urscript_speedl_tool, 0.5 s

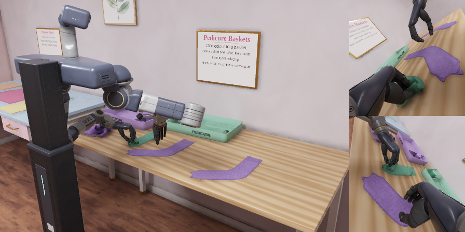R -107 664 1553, -1 100 1, -13 -1 99, 35, tips 15 22 124, 21 72 125, 4 71 125, -12 71 121, -28 74 109. L -269 725 1707, 37 93 1, -93 37 -9, 3, tips 16 -36 125, 23 -55 127, 3 -54 125, -13 -49 122, -28 -49 109. Base. Camera 751, -1 32 95, 100 2 0

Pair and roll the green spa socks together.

speedl(in_tool([0.000, 0.000, 0.000, 0.00, 0.00, 0.00]), a=5) # right
rq_move(163) # right
set_thumb([0.000, 0.000, 0.000]) # right
set_index([0.000, 0.000, 0.000]) # right
set_middle([0.000, 0.000, 0.000]) # right
set_ring([0.000, 0.000, 0.000]) # right
set_little([0.000, 0.000, 0.000]) # right
speedl(in_tool([0.002, -0.017, -0.021, -0.20, 0.01, -0.07]), a=5) # left
rq_move(255) # left
set_thumb([0.000, 0.000, 0.000]) # left
set_index([0.000, 0.000, 0.000]) # left
set_middle([0.000, 0.000, 0.000]) # left
set_ring([0.000, 0.000, 0.000]) # left
set_little([0.000, 0.000, 0.000]) # left
set_base([0.000, 0.000, 0.000])
